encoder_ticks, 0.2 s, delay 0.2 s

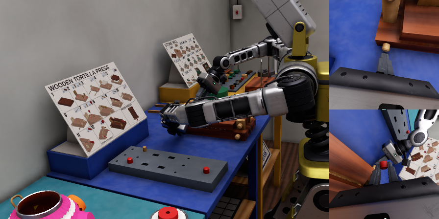R joints 99 71 -104 120 95 -40 -100, 453 -176 166, 41 57 -71, 38 61 70, 19. L joints 76 0 -98 50 119 -42 -70, 539 -144 25, 6 -68 -73, -97 13 -20, 0. Torso joints 419. Base. Camera 41 1215 643, 36 -87 -33, -93 -35 -9
3180,2853,861,3418,3130,1597,905,19,2910,2047,927,2612,3402,1574,1250,0,419,0,0,2048

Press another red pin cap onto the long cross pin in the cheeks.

3162,2931,879,3208,3438,1477,727,0,2910,2047,927,2612,3402,1574,1250,0,419,0,0,2048
